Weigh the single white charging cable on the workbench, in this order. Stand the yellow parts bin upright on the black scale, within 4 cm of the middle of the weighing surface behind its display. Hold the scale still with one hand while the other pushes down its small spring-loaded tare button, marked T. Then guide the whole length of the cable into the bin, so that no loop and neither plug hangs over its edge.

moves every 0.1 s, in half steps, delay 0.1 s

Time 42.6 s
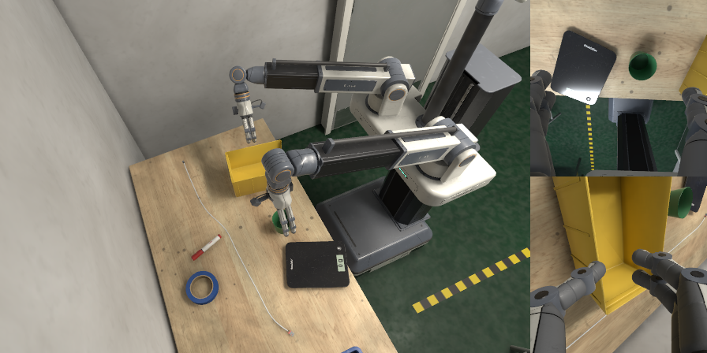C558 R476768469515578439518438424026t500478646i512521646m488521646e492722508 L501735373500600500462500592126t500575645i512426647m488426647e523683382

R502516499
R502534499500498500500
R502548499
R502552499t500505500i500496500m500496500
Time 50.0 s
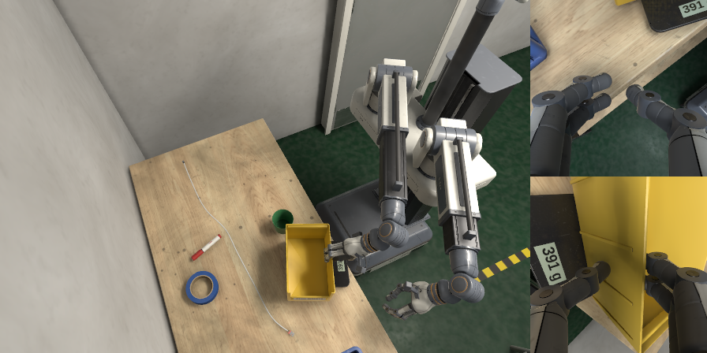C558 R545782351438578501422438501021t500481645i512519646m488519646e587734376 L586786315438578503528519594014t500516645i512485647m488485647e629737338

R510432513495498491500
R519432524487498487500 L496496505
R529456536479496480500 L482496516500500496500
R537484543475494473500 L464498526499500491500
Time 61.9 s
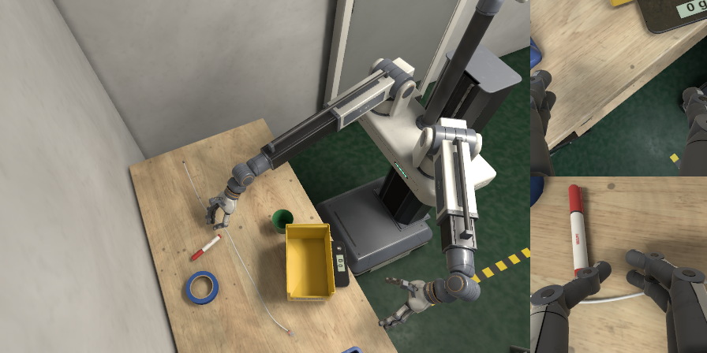C558 R439803394448574458442505581014t500484645i512515647m488515647e492754434 L584787316439579504530519594126t500576645i512426647m488426646e628738338

R501504502
R501504502
R501506502
R501506502
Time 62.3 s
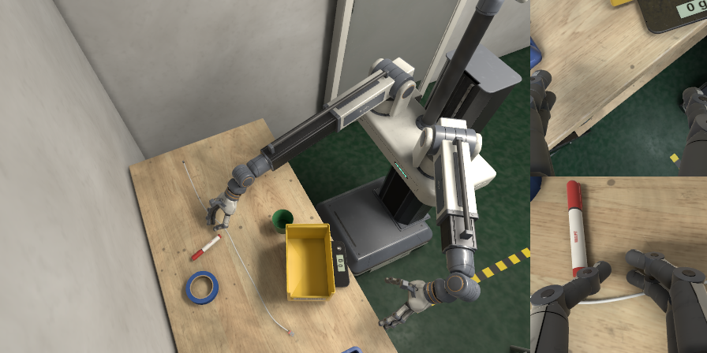C558 R439805394448574458442505581014t500484645i512515647m488515647e492756433 L584787316439579504530519594126t500576645i512426647m488426646e628738338

R501504502
R501496502
hold
hold
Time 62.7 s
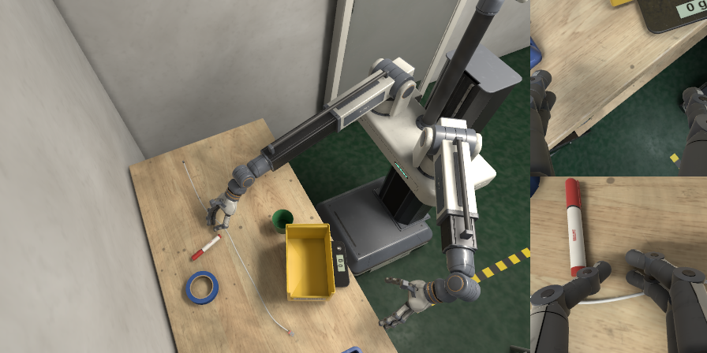C558 R439806394448574458442505581014t500484645i512515647m488515647e492756433 L584787316439579504530519594126t500576645i512426647m488426646e627738338

hold
hold
hold
R505498504501500497500
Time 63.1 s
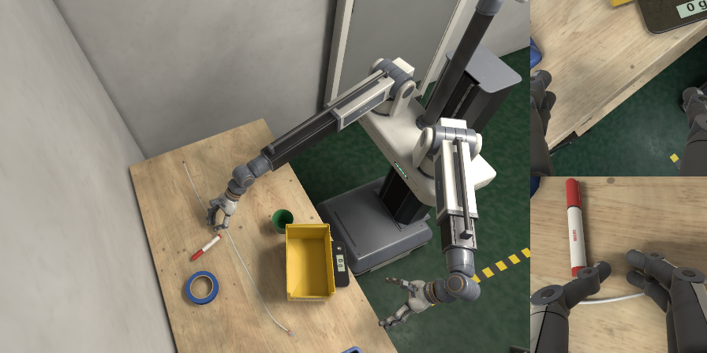C558 R439805394448574458442505581014t500484645i512515647m488515647e492756433 L584787316439579504530519594126t500576645i512426647m488426646e628738338

R515498510504498491500
R528500516507494484500
R541500522508492479500
R550500526511490472500
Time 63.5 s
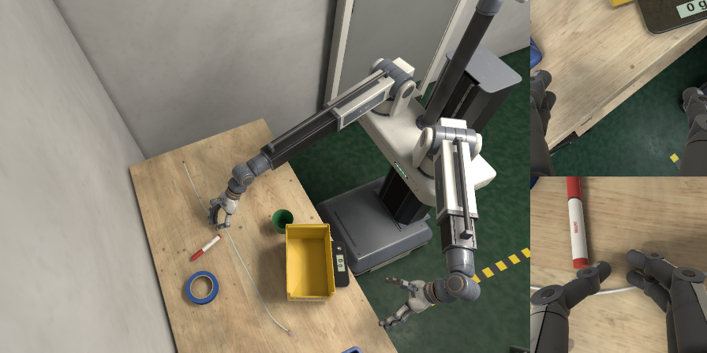C558 R442806395453578459440506580014t500484645i512515647m488515647e492754434 L584787316439579504530519594126t500576645i512426647m488426646e628738338

R558500530513488467500
R558500535514486466500
R558502542515484467500
R554502547516482469500m500502501
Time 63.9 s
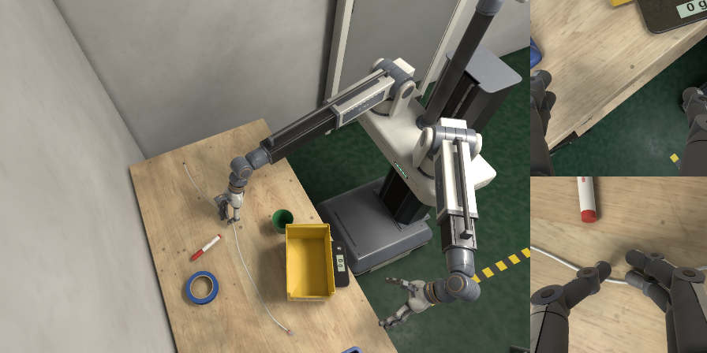C558 R453806401473589463436513576013t500484645i512515647m488514646e491749437 L584787316439579504530519594126t500576645i512426647m488426646e628738338

R549502554516480469500m500503501
R544502558517476471500
R540502562518474473500m500504501
R539502565518474475500m500505502
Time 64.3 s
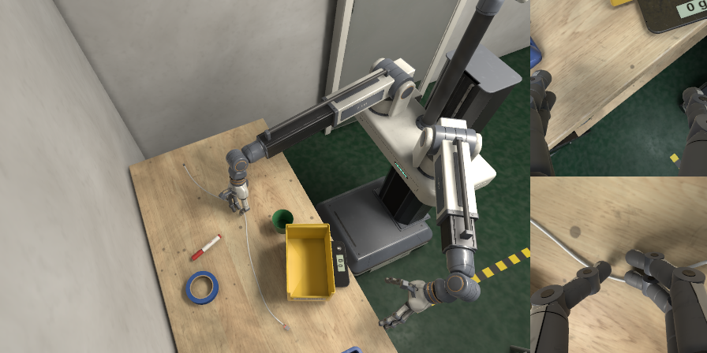C558 R464806411497596471429518568013t500484645i512515647m488513646e487745441 L584787316439579504530519594126t500576645i512426647m488426646e628738338

R542500573515470479500
R543500579513466483500m500505502
R542500589509464488500m500505502
R542500594507462491500
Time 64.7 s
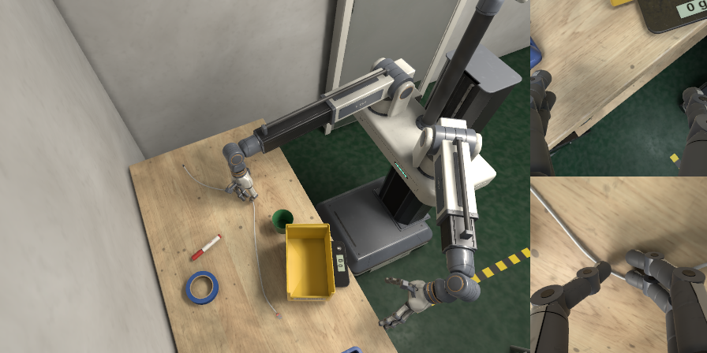C558 R472806425515597483419522555014t500484645i512515647m488514646e485745447 L584787316439579504530519594126t500576645i512426647m488426646e628738338

R546500592504462495500m500505502
R550500587502460496500
R555500579502460496500
R556502574502460496500m500504501
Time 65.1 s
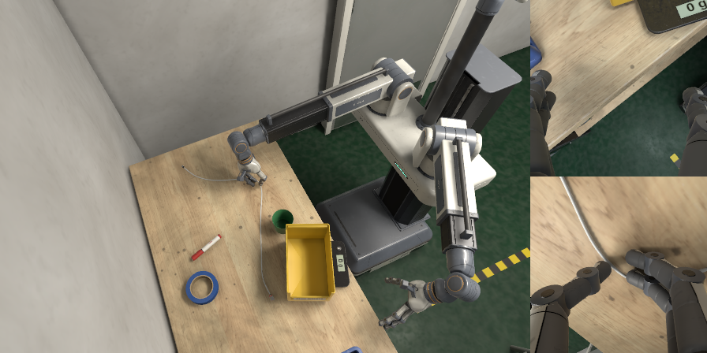C558 R481806443523597491409524532014t500484645i512515647m488515647e490745459 L584787316439579504530519594126t500576645i512426647m488426646e628738338

R561502566501460497500
R565502561501460497500
R567500558501460497500
R568502555502460499500
